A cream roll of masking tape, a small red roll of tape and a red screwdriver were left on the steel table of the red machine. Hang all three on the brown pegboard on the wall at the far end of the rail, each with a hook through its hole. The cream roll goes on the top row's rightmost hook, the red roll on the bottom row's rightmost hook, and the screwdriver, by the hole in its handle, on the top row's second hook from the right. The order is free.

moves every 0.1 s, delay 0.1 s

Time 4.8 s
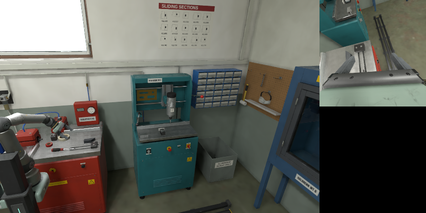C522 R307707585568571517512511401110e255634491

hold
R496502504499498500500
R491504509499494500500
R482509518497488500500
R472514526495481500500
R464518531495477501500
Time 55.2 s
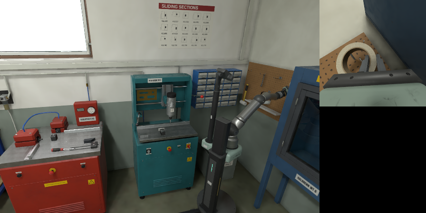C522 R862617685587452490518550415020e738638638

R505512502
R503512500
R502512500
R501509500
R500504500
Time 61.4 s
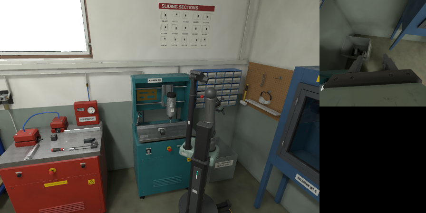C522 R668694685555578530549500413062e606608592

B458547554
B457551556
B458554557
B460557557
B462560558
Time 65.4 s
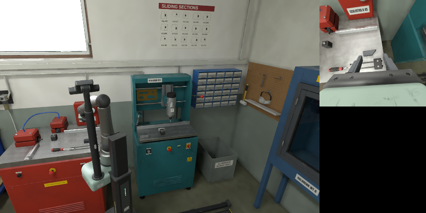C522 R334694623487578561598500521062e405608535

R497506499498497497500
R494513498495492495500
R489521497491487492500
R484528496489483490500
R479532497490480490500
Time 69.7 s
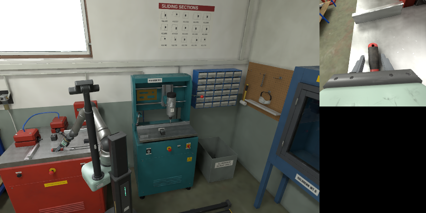C522 R258761600430566474475512596046e352649605

R500500500500500500460
R500500500500500499490
R501495500500500500490
R503486501500500500490
R505475504500501500500
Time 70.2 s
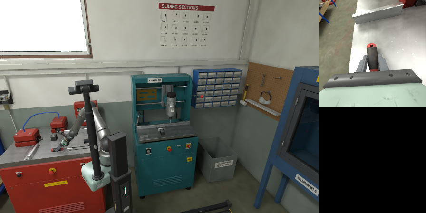C522 R258759600430566474475512596031e352648605

R506464507501503500500
R506461514503507501500
R504463523505513501500
R505467529506517501500
R509469529506519500500
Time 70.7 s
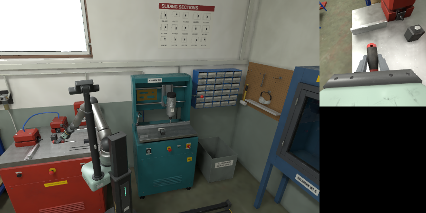C522 R261740608426567488490507599031e360634597

R517470529505521498500
R526469527504523496500
R535468522502524494500
R542469515500525493500
R547472508497525493500
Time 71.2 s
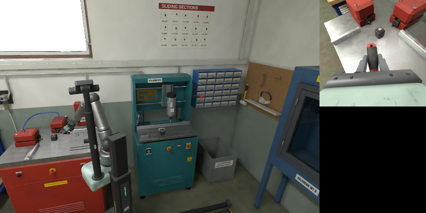C522 R277721623436572527537499593031e373617576

R549474502495524493500
R552476499495524494500
R552478495495525495500
R551478494497525496500
R553478497499526498500
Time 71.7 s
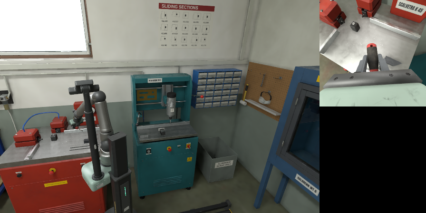C522 R303708623458579544572500569031e389610562

R553477499502526500500
R552475500504527501500
R546477502505524501500
R535482502505519501500
R521488502504512501500
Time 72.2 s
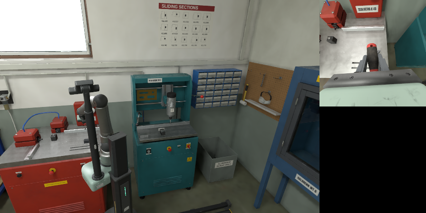C522 R330696623482576562596499529031e400608536

R508495501
R502499501
R500500501500500500500
hold
hold
B500499499
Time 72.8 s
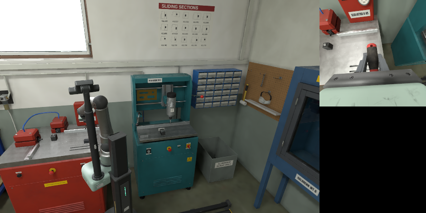C522 R334694623486574565598499522031e402609531

B499498498
B497496495
B496493492
B495490489
B494487487
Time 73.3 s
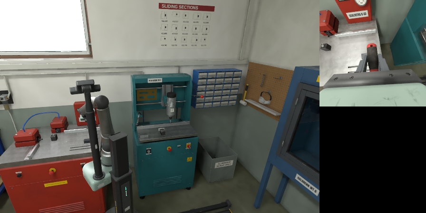C522 R339694626488574566598499519031e405609532

B493485484
B491483482
B490480479
B490477477
B489474474
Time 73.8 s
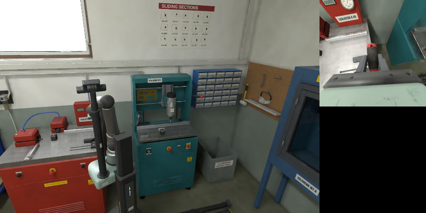C522 R357694634492574566599500512031e415609535

B488471472
B487468470
B487464468
B487461465
B487458463
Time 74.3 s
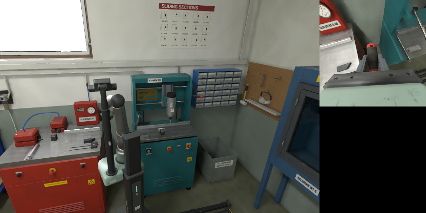C522 R385694645500574567600499501031e430609540

B488455462
B488452460
B488448458
B490445457
B492442456
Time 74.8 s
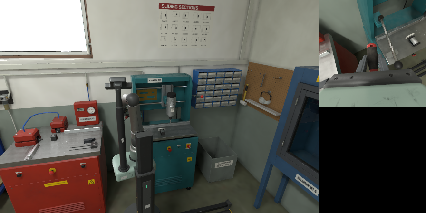C522 R433694661511574566599500484031e461609550

B493440454
B495437453
B497434452
B499432451
B502431450
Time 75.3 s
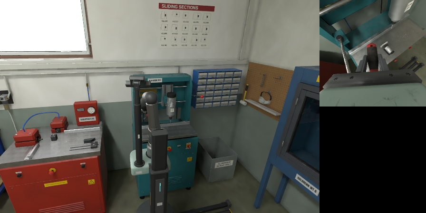C522 R482694673522574563595500468031e488609558

B506430449
B508428448
B510428448
B515428449
B518428448
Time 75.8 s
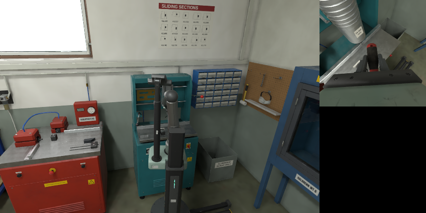C522 R544694685534574558586500450031e527609570

B519429448
B522430448
B526432448
B528434449
B530436450
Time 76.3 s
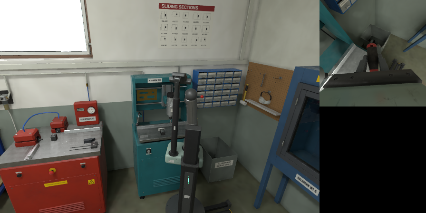C522 R613694693546574549573500432031e574609584

R499499499 B532439450
B532442451
B534445452
B536449453
B535451454
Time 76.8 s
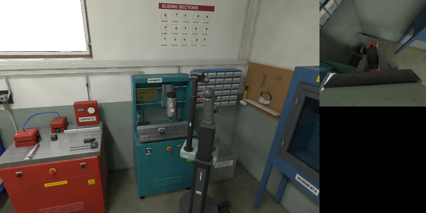C522 R664694694554574540560500420031e604609593

B535455455
B536459457
B535462459
B534465461
B533468462
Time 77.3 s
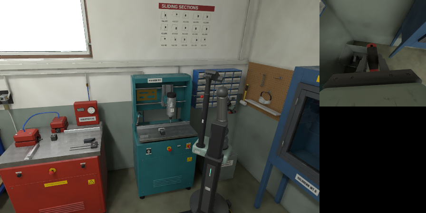C522 R711694692560574530546500411031e635609603

B531471464
B529474466
B528478468
B527481471
B525482473
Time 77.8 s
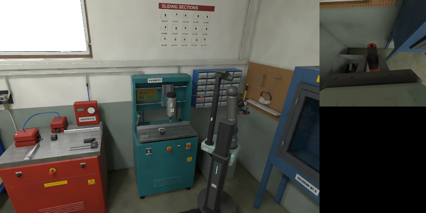C522 R744694689563574522534500406031e659609610

B522484475
B520487477
B518489480
B514491483
B507495485
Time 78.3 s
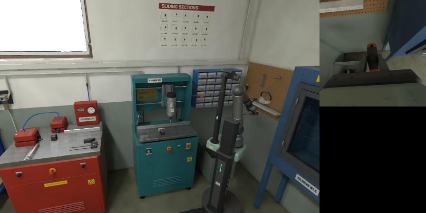C522 R765694685565574516525499403031e674609614

B501499487
B499501490
B500501493
B500500496
hold
